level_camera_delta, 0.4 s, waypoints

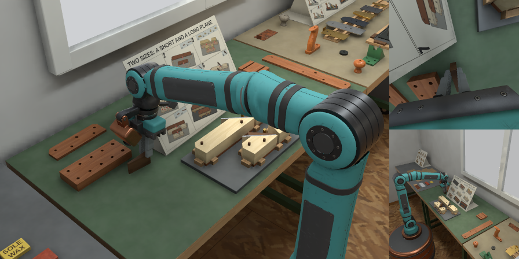R -145 833 1023, -6 100 -7, 75 0 -66, 16. Base. Camera 1730, 0 60 80, 100 1 0

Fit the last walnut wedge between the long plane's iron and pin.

R508475500501509500484
